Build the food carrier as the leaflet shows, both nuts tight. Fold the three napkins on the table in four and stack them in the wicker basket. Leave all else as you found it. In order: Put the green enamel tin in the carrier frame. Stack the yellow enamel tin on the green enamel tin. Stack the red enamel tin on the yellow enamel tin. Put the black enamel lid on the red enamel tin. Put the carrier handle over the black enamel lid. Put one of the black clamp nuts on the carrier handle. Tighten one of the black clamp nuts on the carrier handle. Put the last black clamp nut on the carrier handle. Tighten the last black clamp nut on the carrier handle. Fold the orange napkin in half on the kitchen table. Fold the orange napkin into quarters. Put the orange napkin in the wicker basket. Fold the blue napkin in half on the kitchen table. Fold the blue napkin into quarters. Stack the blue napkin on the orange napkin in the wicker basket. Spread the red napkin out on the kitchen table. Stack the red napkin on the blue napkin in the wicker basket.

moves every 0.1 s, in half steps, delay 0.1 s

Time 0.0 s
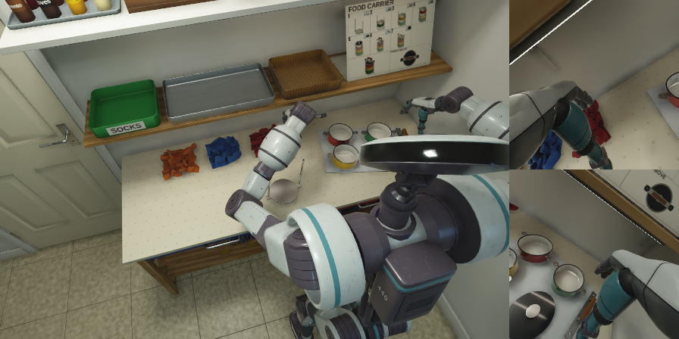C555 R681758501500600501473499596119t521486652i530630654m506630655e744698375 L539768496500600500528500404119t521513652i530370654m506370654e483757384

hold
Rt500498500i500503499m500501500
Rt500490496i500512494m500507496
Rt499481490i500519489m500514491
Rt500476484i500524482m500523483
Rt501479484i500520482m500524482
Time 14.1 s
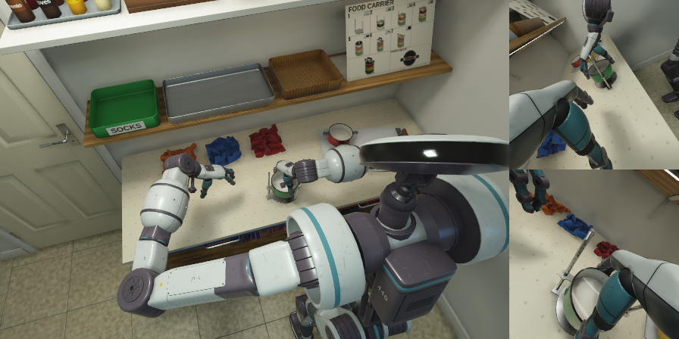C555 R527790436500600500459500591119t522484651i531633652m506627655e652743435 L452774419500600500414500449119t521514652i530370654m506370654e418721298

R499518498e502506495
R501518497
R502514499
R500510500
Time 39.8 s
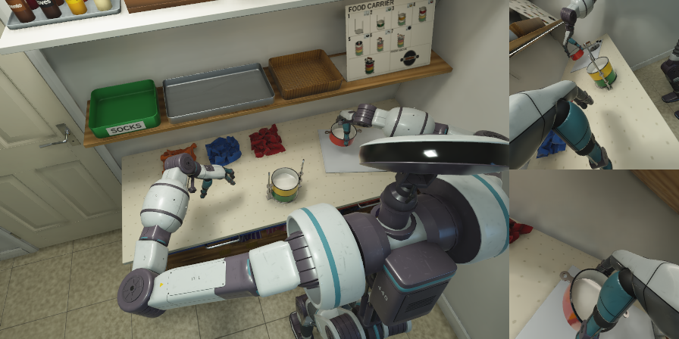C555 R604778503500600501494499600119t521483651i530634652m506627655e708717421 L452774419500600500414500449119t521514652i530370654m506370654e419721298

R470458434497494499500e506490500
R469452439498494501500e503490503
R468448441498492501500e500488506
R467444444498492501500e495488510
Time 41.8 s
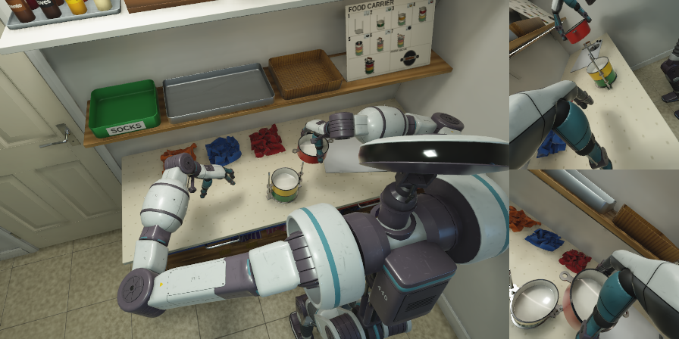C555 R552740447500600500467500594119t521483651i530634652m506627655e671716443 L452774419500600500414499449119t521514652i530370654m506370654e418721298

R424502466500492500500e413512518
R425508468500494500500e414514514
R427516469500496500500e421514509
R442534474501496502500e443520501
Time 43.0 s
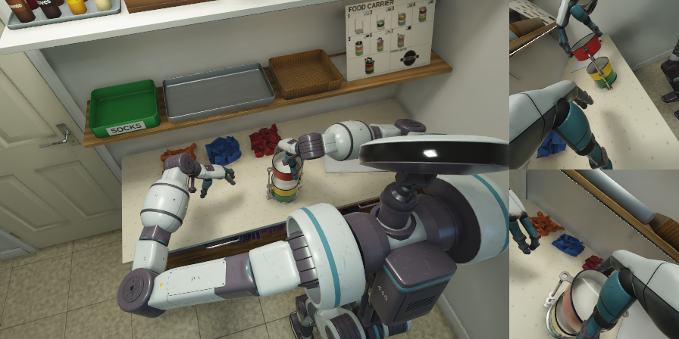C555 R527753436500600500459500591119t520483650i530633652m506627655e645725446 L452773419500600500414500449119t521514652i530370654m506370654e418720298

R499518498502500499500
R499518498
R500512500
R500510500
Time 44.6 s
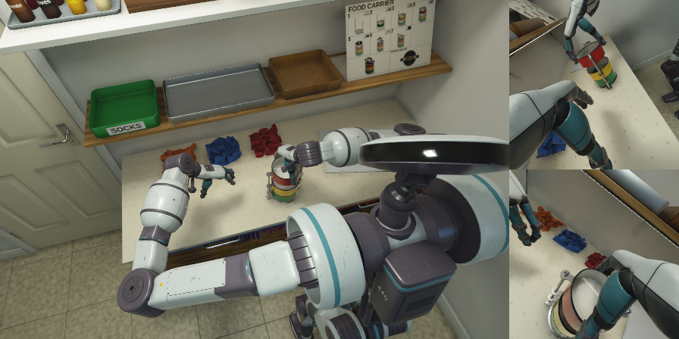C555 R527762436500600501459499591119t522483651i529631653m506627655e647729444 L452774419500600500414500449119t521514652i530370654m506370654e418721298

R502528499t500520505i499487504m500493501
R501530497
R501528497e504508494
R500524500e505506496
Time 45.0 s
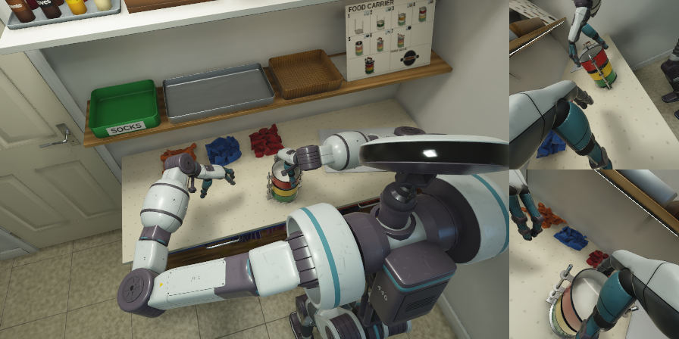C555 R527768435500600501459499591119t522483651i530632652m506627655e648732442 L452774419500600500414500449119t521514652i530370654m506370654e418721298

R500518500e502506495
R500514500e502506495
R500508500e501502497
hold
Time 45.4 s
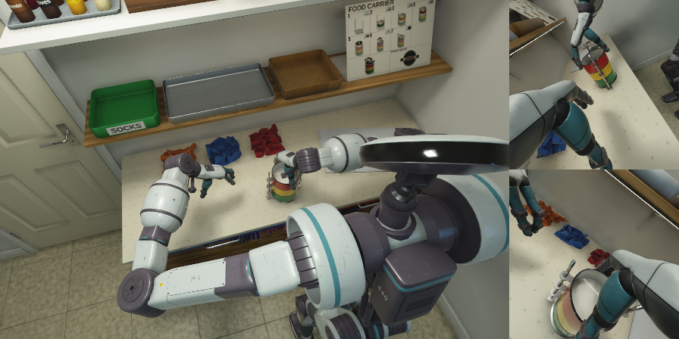C555 R527771436500600501459499591119t522482650i530632652m506627655e648733442 L452773419500600500414500449119t521514652i530370654m506370654e419720298

R502508499
Rt499521505i500486504
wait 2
R500506500t500510503i500493502m500497500
R500504500t501500500i499500500m500499500
Rt500499500i500501500m500501500
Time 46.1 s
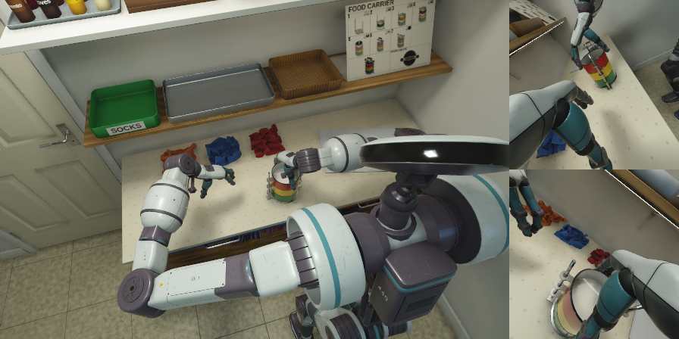C555 R527771435500600501459500591119t521483650i530632652m506627655e648733442 L452774419500600500414500449119t521514652i530370654m506370654e419721298

Ri500501499
R502502499t500500499m500501500
Rt500500499i500499500m500502500
Rt500497497i499500498m500505498
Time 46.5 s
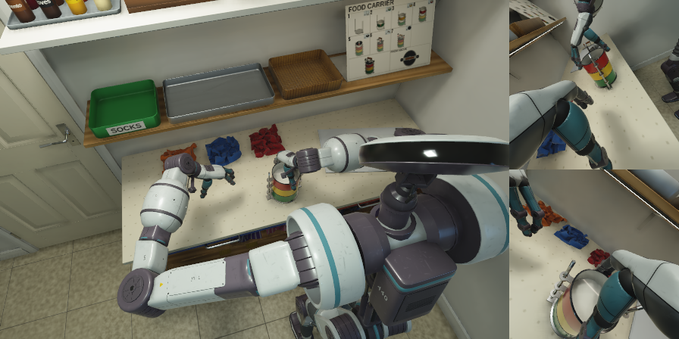C555 R527771436500600501459499591119t522479649i530635651m506629655e649733442 L452774419500600500414500449119t521514652i530370654m506370654e419720298

Rt500493495i499503496m500511494
Ri500512491m500511493
Rt500497498i500509494
R500498500i501504498
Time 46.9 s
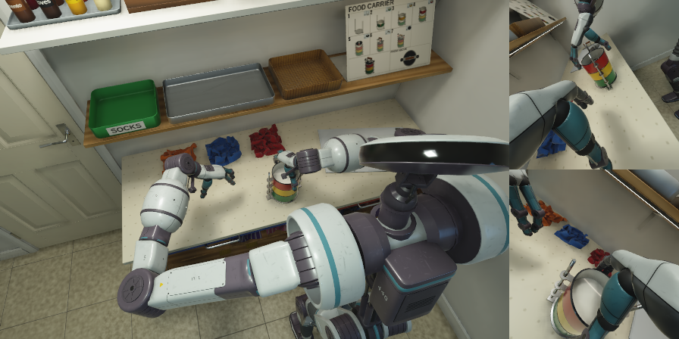C555 R527772435500600501459499591119t522473645i530641646m506639649e649733441 L452773419500600500414500449119t521514652i530370654m506370654e419721298

R498482501t502501500
R498462501t500501500i500498502m500501500
R500436500e487470517
R504422501e488462521
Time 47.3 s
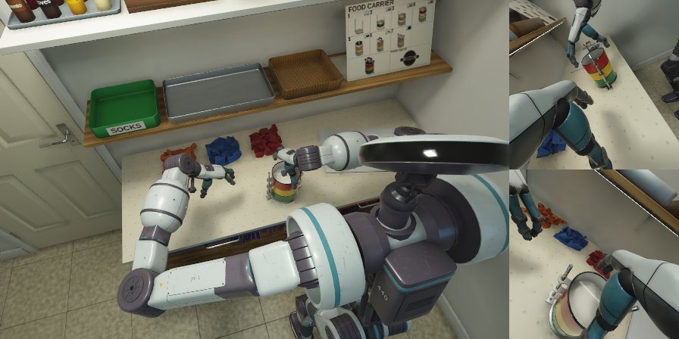C555 R527766435500600501459499591119t522475645i530642646m506642648e648732442 L452773419500600500414500449119t521514652i530370654m506370654e419720298

R523422511500504500500e508462516
R547438519497508499500e534468507
R568460524497508499500e563476499
R580480528498508501500e581482490
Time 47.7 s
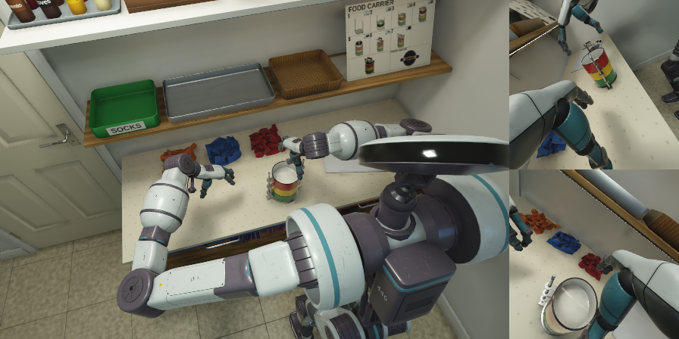C555 R534751438500600500463500593119t522475645i530642647m506642648e650724445 L452774419500600500414500449119t521514652i530370654m506370654e419720298

R585496529500506500500e591486482
R585502529500506500500e596484476
R585506529
R585510529499504498500t500501501i500498502m500498502
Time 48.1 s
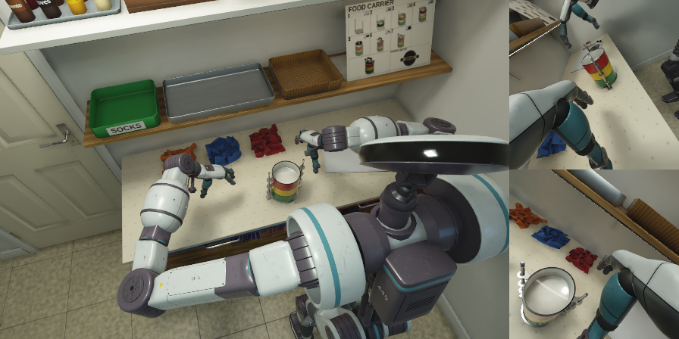C555 R551750444499600500467499594119t522475645i530642647m506642648e669721442 L452773419500600500414500449119t521514652i530370654m506370654e418720298

R585512531499506498500t500504503i500494504m500494504
R585514529t500508505i500491505m500491505e593478456
R585514529500504500500t500510506i500489506m500489505e593474452
R585516529500504500500t500510505i500489504m500489503e590474449
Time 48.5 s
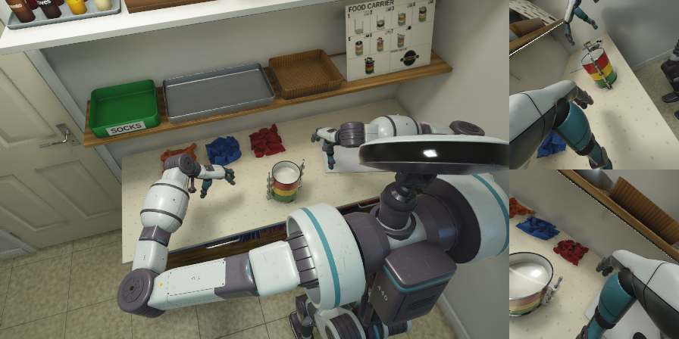C555 R569753451500600500469500595119t521479648i530635651m506635652e690718434 L452773419500600500414500449119t521514652i530370654m506370654e418720298

R584518527500506500500t500510504i500489503m500489502e585474446
R582518528t500510502i500490501m500489500e580472444
R583518530500504500500t500510501i500492500m500489500e576468441
R585522529500504500500i500492500m500489500e572468440
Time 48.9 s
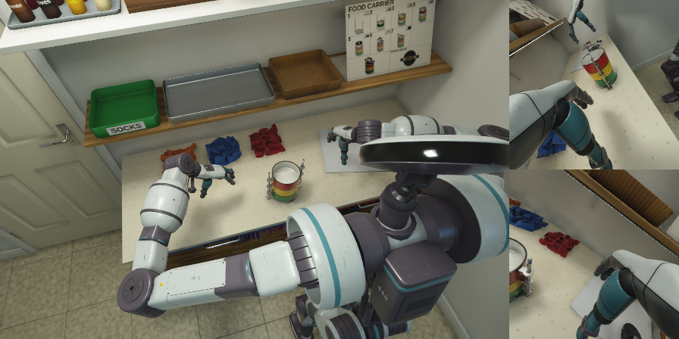C555 R587757457500600500472500596109t521492653i530621655m506621654e708712423 L452773419500600500414500449119t521514652i530370654m506370654e419720298

R583520530500506500500t500506500i500491500m500489500e568466441
R584522527t500507500i500490500m500489500
R583518530500504500500t500510500i500489500m500489500
R582520528500504500500t500511500i500489500m500489500
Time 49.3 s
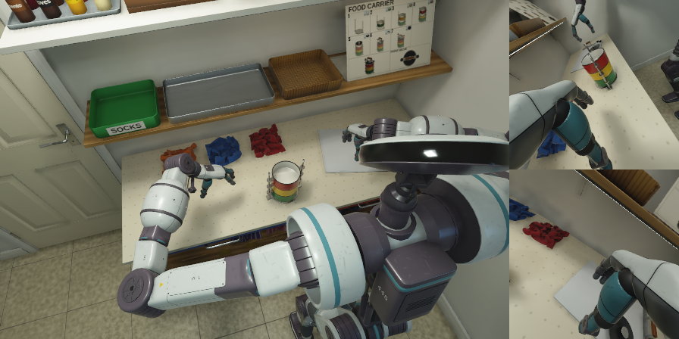C555 R605761463500600500476500597088t522501653i530610654m506608654e723705410 L452773419500600500414500449119t521514652i530370654m506370654e418720298

R582522528t500511500i500494500m500495500
R584522527501502502500t500511500i500495500m500496500
R583524525501502502500t500501500m500499500
R584524527500504500500t500506500i500493500m500496500
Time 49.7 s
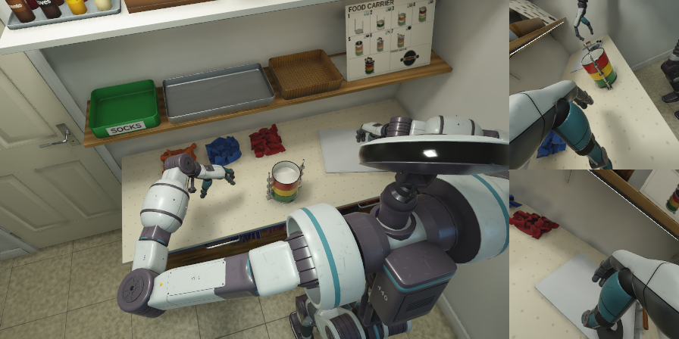C555 R622766469500600500477500597066t521514653i529601654m506600654e733697398 L452774419500600500414500449119t521514652i530370654m506370654e419720298

R580528527t500501500i500498500m500499500
R580530528t500501500
R580534527500502500500t500502500
R577538525
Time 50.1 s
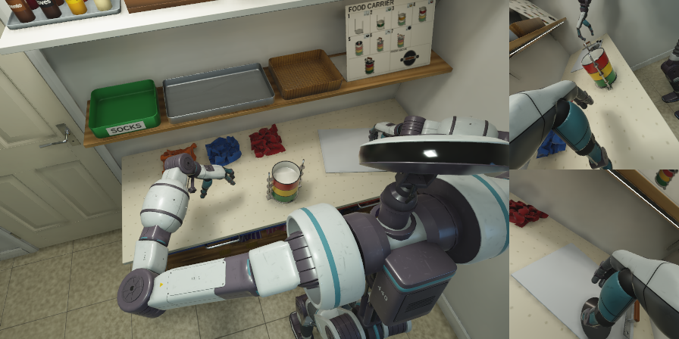C555 R640772475500600500479500598063t522515653i529598654m506598654e739691389 L452774419500600500414500449119t521514652i530370654m506370654e419720298

R573548525500504500500
R566554525
R552566520502502499500
R538574516
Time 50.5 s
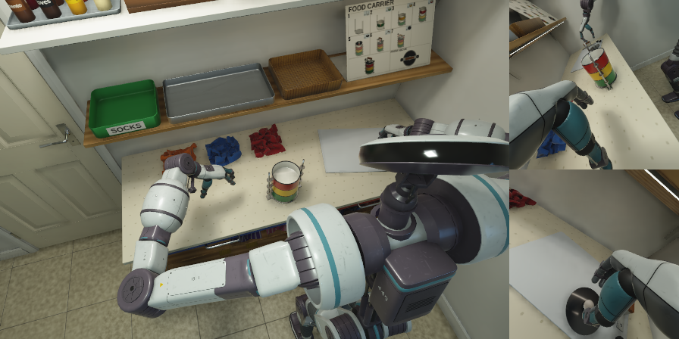C555 R654782481500600499481501598061t522517653i529598654m506598654e742688384 L452774419500600500414500449119t521514652i530370654m506370654e419720298

R523566511
R513552506
R505540502
R502534499e495506510
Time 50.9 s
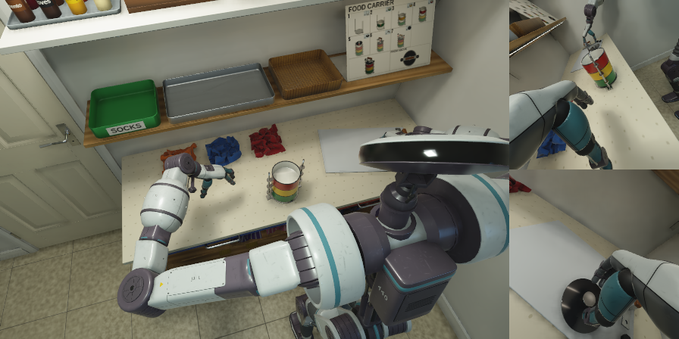C555 R659795483500600500481500598061t522517653i529598654m506598654e741691385 L452773419500600500414500449119t521514652i530370654m506370654e419720298

R500526500e495504510
R498516501
R499512498
hold
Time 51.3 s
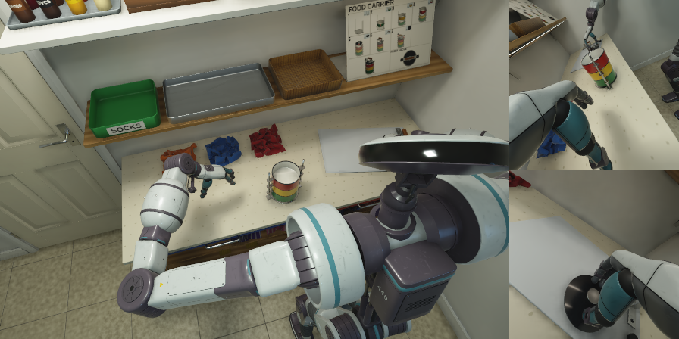C555 R659800483500600500481500598061t522517653i529598654m506598654e740693387 L452774419500600500414500449119t521514652i530370654m506370654e418720298

R500500500
hold
hold
R500508500t500503500i500497500m500497500
R500514500t500502500i500499500m500499500
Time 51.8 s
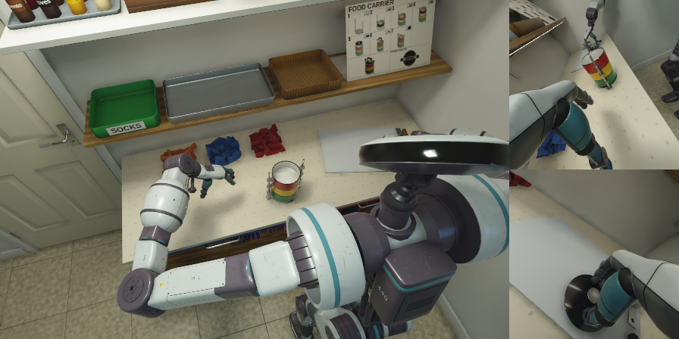C555 R659800483500600500481500598061t522517653i529598654m506598654e739693387 L452774419500600500414500449119t521514652i530370654m506370654e418720298

Rt500508500i500495500m500498500
Rt500502500i500498500m500498500
Rt500504500i500495500m500495500
Rt500505500i500493500m500492500
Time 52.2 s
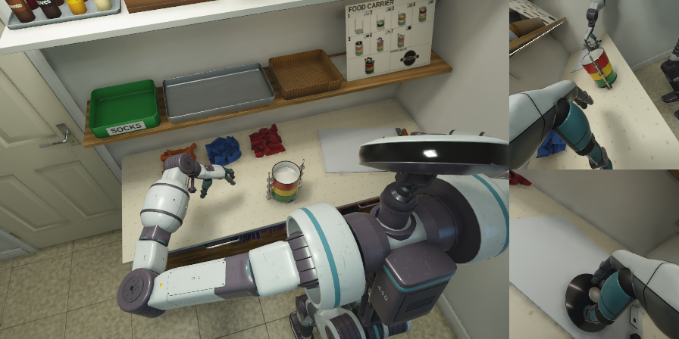C555 R659802483500600500481500598052t522523653i529595654m506595654e739694387 L452774419500600500414500449119t521514652i530370654m506370654e418720298

Rt500509500i500490500m500490500
R500502500t500511500i500489500m500489500
Rt500511500i500488500m500488500
Rt500511500i500490500m500494500
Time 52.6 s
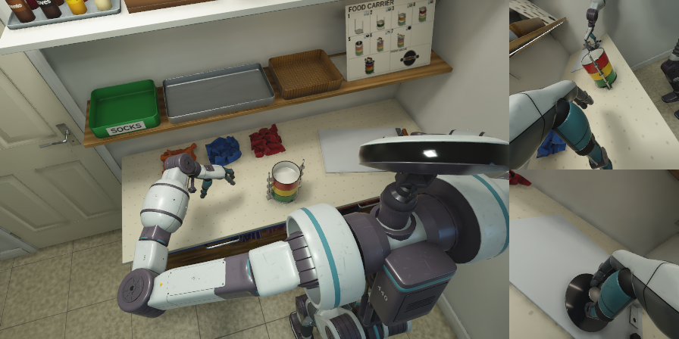C555 R659802483500600500481500598036t522530653i529586655m506585654e739694387 L452774419500600500414500449119t521514652i530370654m506370654e418721298

Rt500501500i500499500m500500499
Rt500508497i500496498m500499498
Rt501514495i500492497m500496498
Rt501517495i500489497m500494499
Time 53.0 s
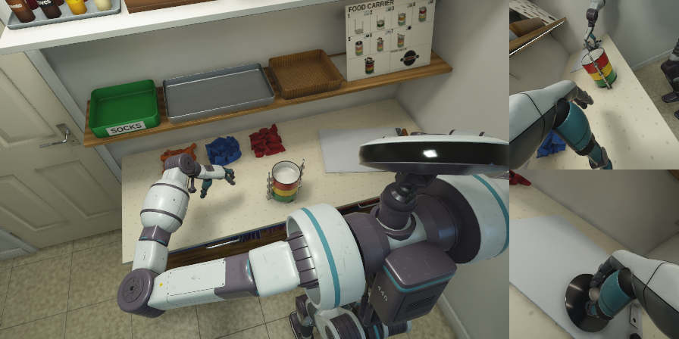C555 R659802483500600500481500598029t522533653i530583655m506582654e739694387 L452774419500600500414500449119t521514652i530370654m506370654e419721298

Rm500495499
Rt501517496i500488497m501494499
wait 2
R500492500
R500482500
R498466501
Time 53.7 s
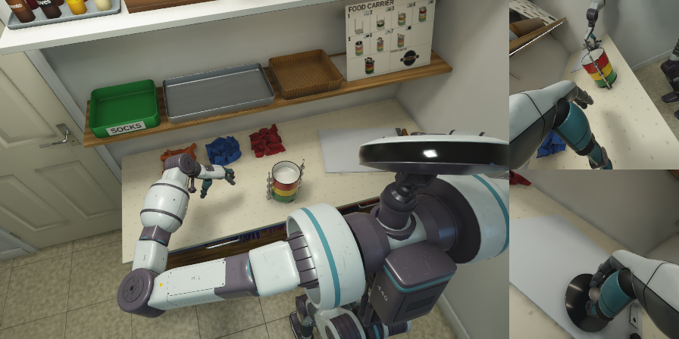C555 R659802483500600500481500598028t522534653i530581654m506581655e739694387 L452774419500600500414500449119t521514652i530370654m506370654e418721298

R495454498
R490434495
R485420493
R473414489498498501500
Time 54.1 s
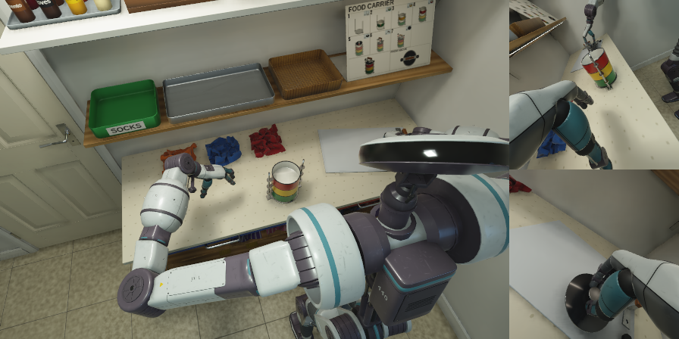C555 R658792482500600500481500598028t522534653i530581654m506581655e741690385 L452773419500600500414500449119t521514652i530370654m506370654e418721298

R460422484498496501500
R448430480500496500500
R439438477500496500500
R432446476498494501500
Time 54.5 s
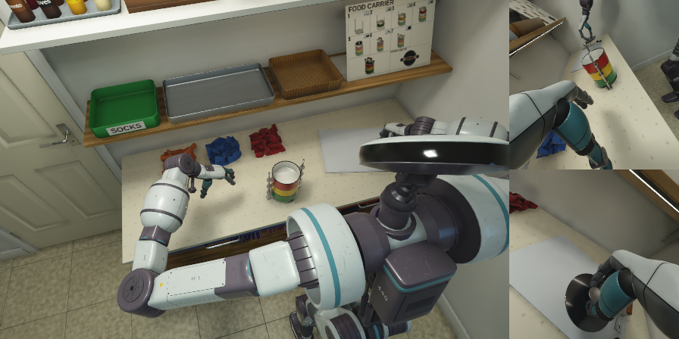C555 R650775479500600500479500598028t522534653i530581654m506581655e742686383 L452774419500600500414500449119t521514652i530370654m506370654e418721298

R427450475498494501500
R425454474500496500500
R423458475500496500500
R422462473500496500500
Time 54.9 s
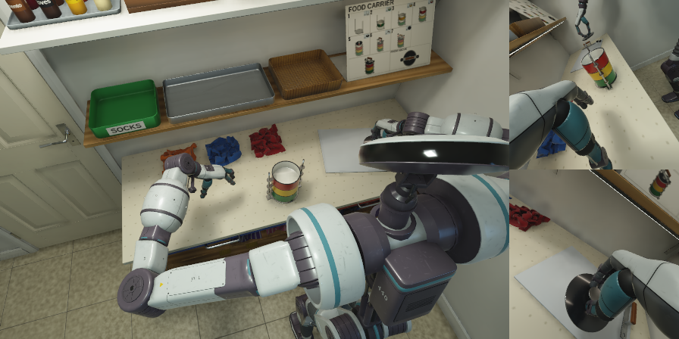C555 R637766474500600500476500597028t522534653i530581654m506581655e739689388 L452774419500600500414500449119t521514652i530370654m506370654e418721298

R420466473500496500500t502517496m500494498e471524549
R420468472500496500500e466526553
R418468472498496501500e461530557
R417474470497494499500e454534561
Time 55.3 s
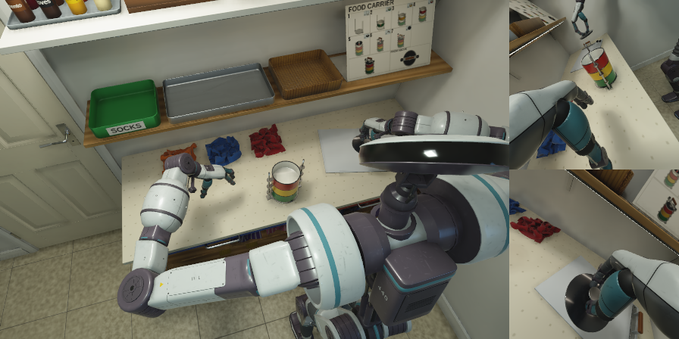C555 R619757468500600501473499596027t522534653i530581654m506581655e734694398 L452773419499600500414500449119t521514652i530370654m506370654e419720298

R416476473e449536565
R415478471500494500500e445534565
R415482471500494500500e440534564
R415482471500494500500e434534564
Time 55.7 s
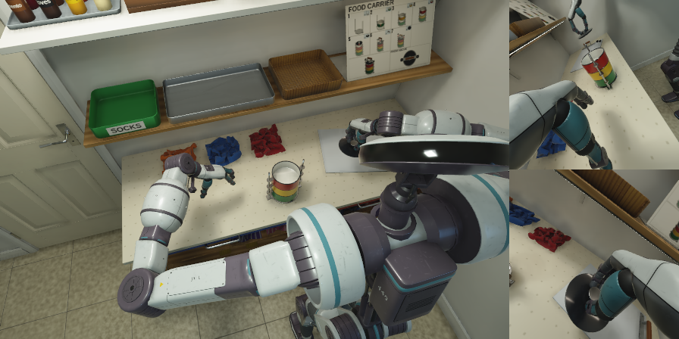C555 R601752461500600500470500595027t522534653i530581654m506581655e723702411 L452774419499600500414499449119t521514652i530370654m506370654e419721298

R415482471500494500500e427532564
R416486468500494500500e422530562
R415486469500494500500e418528561
R415486471500494500500e413526559
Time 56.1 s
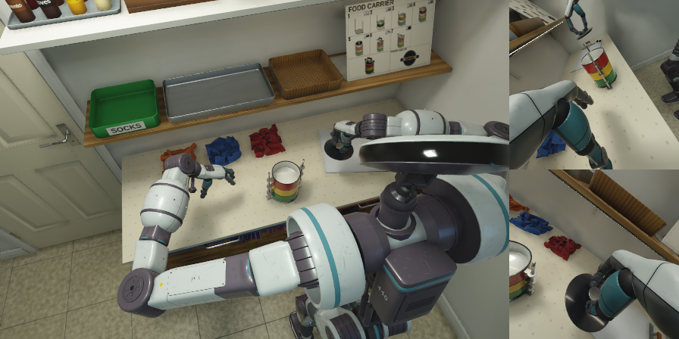C555 R583748455500600500466500594027t522534653i530581654m506581655e708709424 L452774419499600500414499449119t521514652i530370654m506370654e418721298

R413488472500494500500e410524556
R413490472500494500500e406522551
R415490469500494500500e404518547
R415492469500494500500e405518543
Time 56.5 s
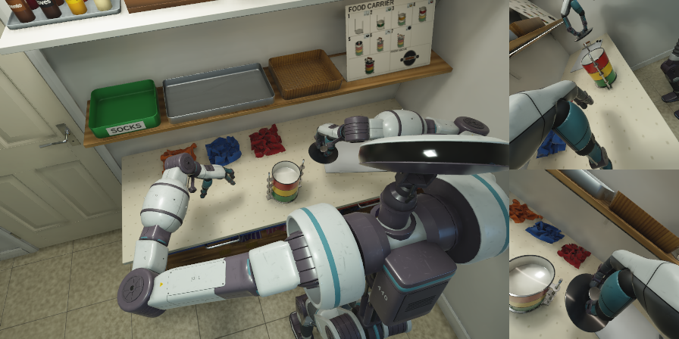C555 R567746449500600500462500593027t522534653i530581654m506581655e689714436 L452773419499600500414499449119t521514652i530370654m506370654e418720298

R415494469500494500500e403516539
R413500472500494500500e403516533
R413504472500494500500e403516526
R415508471501494502500e406516521
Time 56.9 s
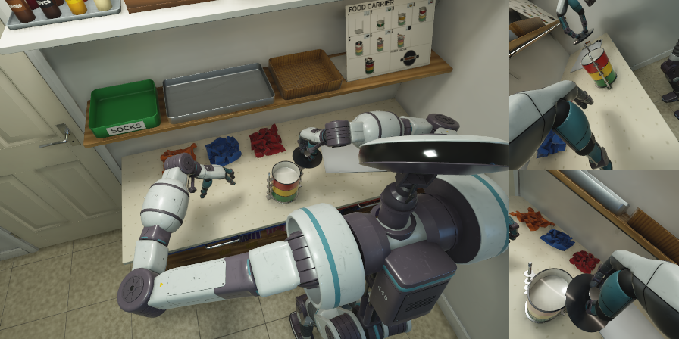C555 R547745442500600500458500591027t522534653i530581654m506581655e668717444 L452774419499600500414499449119t521514652i530370654m506370654e419721298

R419514470501494502500e412518515
R434534475e434524505
R452550483500496500500
R478556491500496500500
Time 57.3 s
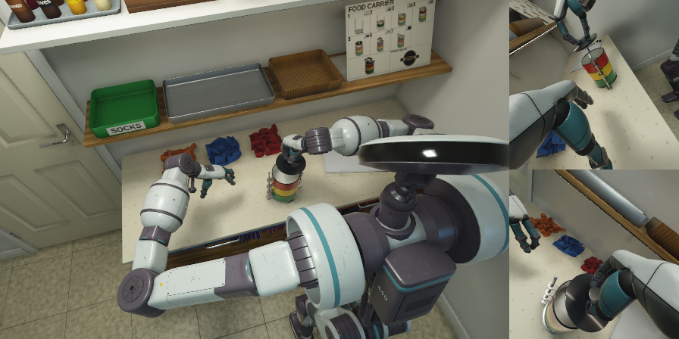C555 R530749436500600500455500589027t522534653i530581654m506581655e649721447 L452774419500600500414500449119t521514652i530370654m506370654e418720298

R495548498
R503530501
R503514501
hold
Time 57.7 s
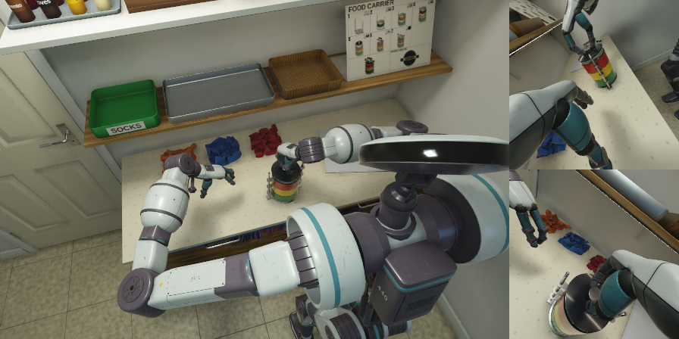C555 R527759435501600500453500588027t522534653i530581654m506581655e648726445 L452774419500600500414500449119t521514652i530370654m506370654e419720298

hold
hold
hold
R502504499504500499500
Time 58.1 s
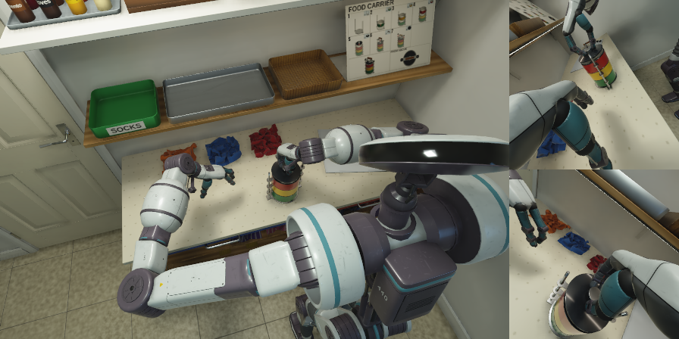C555 R527759435500600500453500588027t522534653i530581654m506581655e648727445 L452774419500600500414500449119t521514652i530370654m506370654e419720298

R501510497508500497500
R499512498
R500512500
R501510502
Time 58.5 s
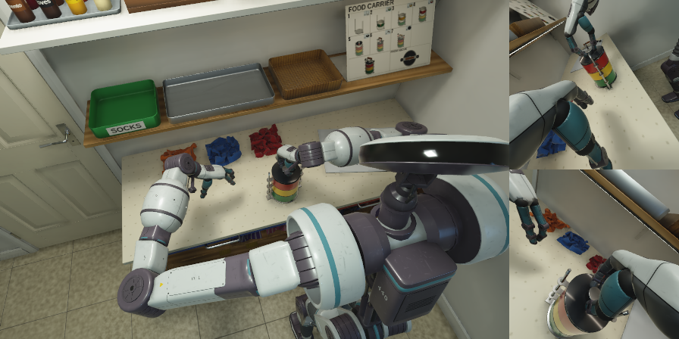C555 R527761435501600503453498588027t522534653i530581654m506581655e648727445 L452774419500600500414500449119t521514652i530370654m506370654e419720298

R502508499t502517496i499489497m500493497
R500506500
R500504500
hold
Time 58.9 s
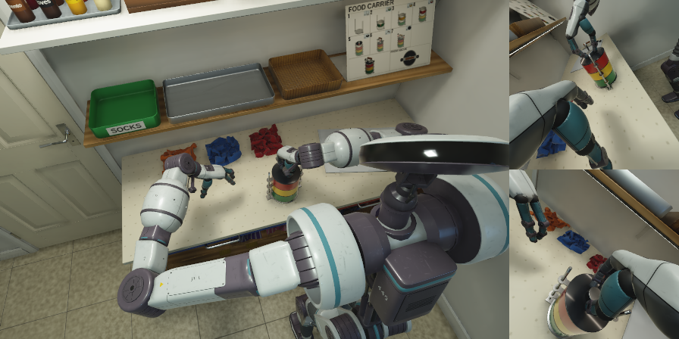C555 R527763435501600503453498588027t522534653i530581654m505580654e648728444 L452773419500600500414500449119t521514652i530370654m506370654e419720298

hold
Rt501513497i500491498m501495498
R500502500t500504499i500497499m500498499
Rt500499500i500501500m500501500
hold
Rt500499500i500501500m500501500
Rt500499500m500501500
Rt500496500i500503500m500503500
Rt500492500i500507500m500508500
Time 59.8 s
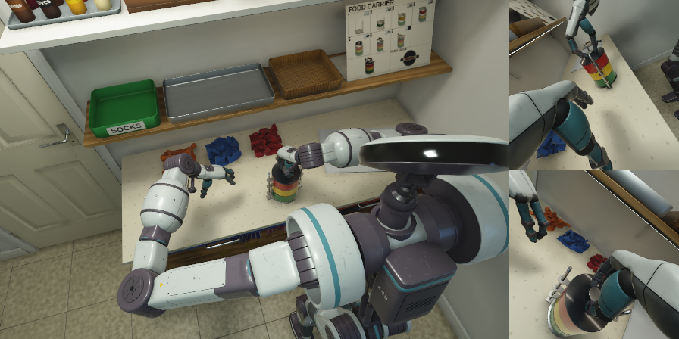C555 R527763435501600503453498588031t522532653i530584655m505583655e648728444 L452774419500600500414500449119t521514652i530370654m506370654e419720298

Rt500488500i500510500m500510500
Rt499485500i500510500m500511500
Rt499486500
Rt499490500
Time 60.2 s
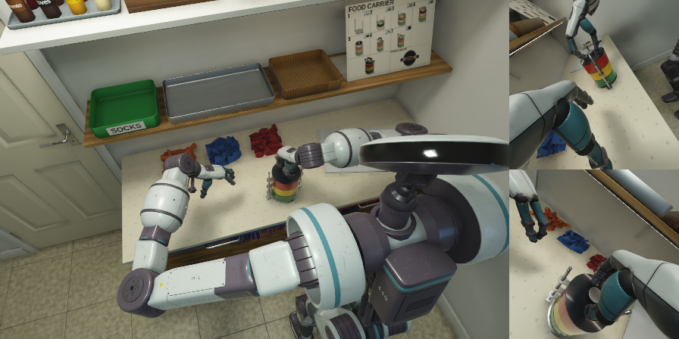C555 R527763435501600503453498588050t522522653i530593655m505593655e648728444 L452774419500600500414500449119t521514652i530370654m506370654e419720298

Rt500494500
Rt500498500
Rt500501500
Rt500504500i500498500m501499500
Rt501509500i500496499m501498499
Rt501514499i500493499m500496499
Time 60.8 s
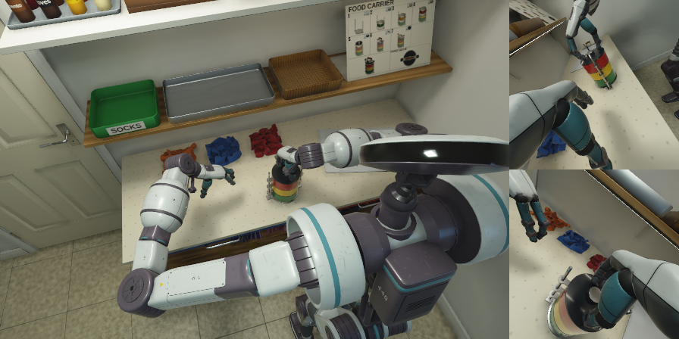C555 R527763435501600503453498588062t521514653i530596655m505596655e648728444 L452774419500600500414500449119t521514652i530370654m506370654e419720298

Rt501514499i500493499m500496499
R498498501t500500501i500504501m500502501
R498482501i500506501m500503501e495486508
R503462501e494476513
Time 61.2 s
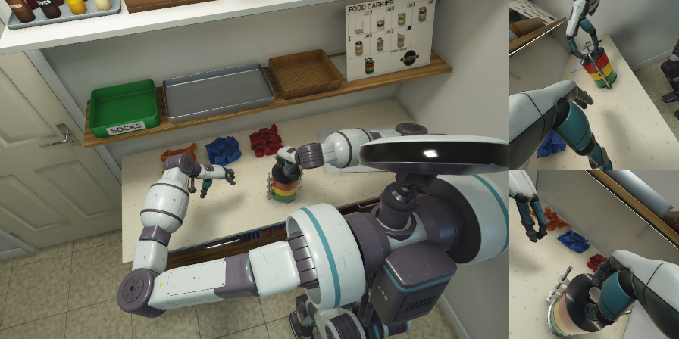C555 R527763435502600503453498588045t522526652i530590654m506593654e648728444 L452774419500600500414500449119t521514652i530370654m506370654e419720298

R513442506498504501500t500497500m500501500e502470512
R529436511496506501500
R554450521496510501500
R575476526496510501500
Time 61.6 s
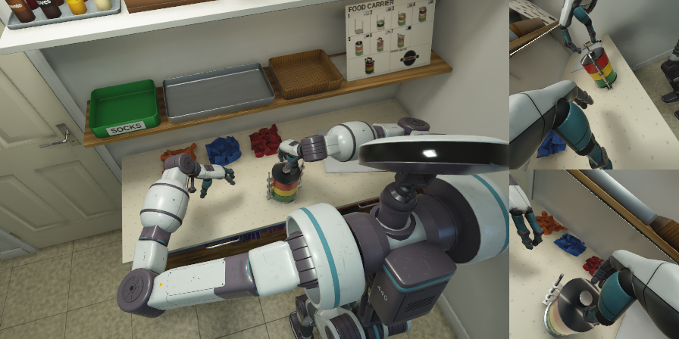C555 R529754435501600502455498589056t521520654i530596655m506596655e649723446 L452773419500600500414500449119t521514652i530370654m506370654e418720298

R584492532496510501500e592486484
R586498533498508501500e594482479
R586502533499508498500e595482474
R584506532499508498500e595484468
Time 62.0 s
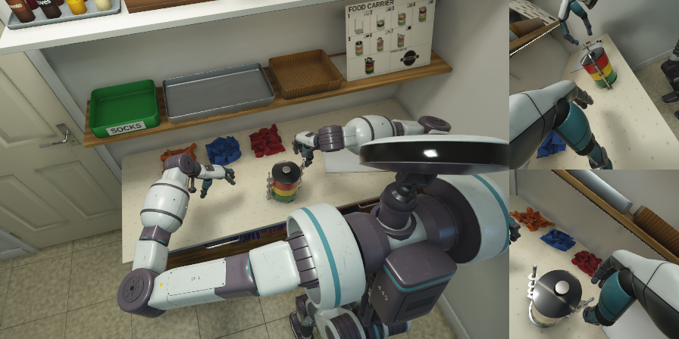C555 R547749442500600500462500592056t521520653i530596655m506596655e667720443 L452773419500600500414500449119t521514652i530370654m506370654e419720298

R584506533500508500500e595482462
R584510533500506500500t500499500i500501500m500501500e593482458
R587512535500506500500t500496500i500505500m500505500e590480455
R585510535500508500500t500492500i500508500m500508500e587476452
